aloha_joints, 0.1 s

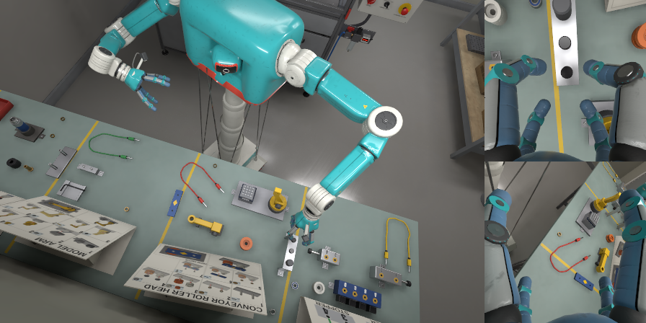R joints 41 42 -30 108 114 -84 34, 343 -96 322, -41 76 -51, 89 46 -3, 126, tips 0 -73 123, 72 0 123, 0 72 123, -72 0 123. L joints -4 93 -22 99 71 -47 171, 376 629 166, 35 18 -92, 85 -47 23, 54, tips 0 34 123, 34 0 123, 0 -34 123, -34 0 123. Torso joints 616. Base. Camera 674 501 1080, -38 -22 -90, -64 76 9
[-0.066, 1.622, -0.378, 1.725, 1.244, -0.815, 2.983, 0.43, 0.000, 0.034, 0.123, 0.034, 0.000, 0.123, 0.000, -0.034, 0.123, -0.034, 0.000, 0.123, 0.711, 0.728, -0.529, 1.884, 1.993, -1.467, 0.597, 1.00, 0.000, -0.073, 0.123, 0.072, 0.000, 0.123, 0.000, 0.072, 0.123, -0.072, 0.000, 0.123, 0.616, 0.000, 0.000, 0.000]

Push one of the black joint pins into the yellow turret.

[-0.003, 1.458, -0.275, 1.670, 1.146, -1.107, 3.002, 0.43, 0.000, 0.034, 0.123, 0.034, 0.000, 0.123, 0.000, -0.035, 0.123, -0.035, 0.000, 0.123, 0.713, 0.730, -0.530, 1.886, 1.995, -1.466, 0.599, 1.00, 0.000, -0.073, 0.123, 0.072, 0.000, 0.123, 0.000, 0.072, 0.123, -0.072, 0.000, 0.123, 0.615, 0.000, 0.000, 0.000]
